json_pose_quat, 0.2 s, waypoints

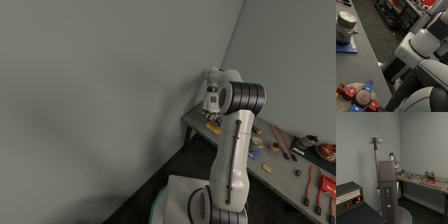R 558 -52 873, -2 -1 -100, -100 -6 2, 0, tips 22 51 176, 23 78 178, 9 64 89, -14 61 80, -31 59 72. Base. Camera 21 168 1484, 67 10 -73, 14 -99 0
{"arm": {"position": [0.558, -0.052, 0.873], "rotation": [0.011, 0.728, -0.686, -0.005], "gripper": 0.000, "thumb": [0.022, 0.051, 0.176], "index": [0.023, 0.078, 0.178], "middle": [0.009, 0.064, 0.089], "ring": [-0.014, 0.061, 0.080], "little": [-0.031, 0.059, 0.072]}, "base": [0.000, 0.000, 0.000]}

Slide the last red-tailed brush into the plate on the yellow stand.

{"arm": {"position": [0.558, -0.058, 0.872], "rotation": [0.014, 0.727, -0.686, -0.007], "thumb": [0.023, 0.068, 0.171], "index": [0.026, 0.061, 0.172], "ring": [-0.015, 0.060, 0.080]}}
